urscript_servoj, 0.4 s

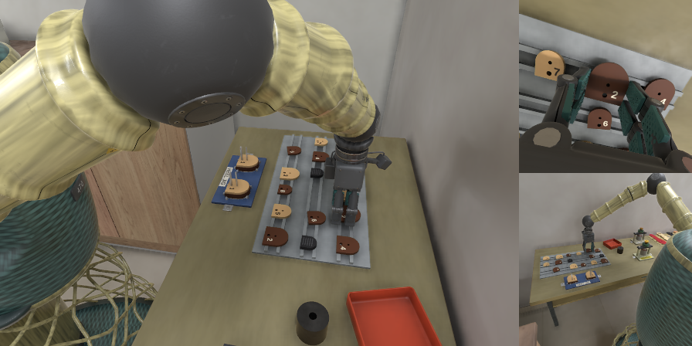R joints 124 16 43 97 -56 -55 73, 760 -21 41, 1 0 -100, -29 -96 0, 52. Torso joints 528. Base. Camera 535 -573 591, 5 79 -61, 99 -10 -4
servoj([2.1608, 0.2775, 0.7457, 1.6972, -0.9786, -0.9632, 1.2808])
rq_move(137)
set_torso([0.528])
set_base([0.000, 0.000, 0.0000])

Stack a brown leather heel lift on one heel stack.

servoj([2.2207, 0.2372, 0.8021, 1.7380, -0.9381, -0.9985, 1.3500])
rq_move(151)
set_base([0.000, 0.000, 0.0004])
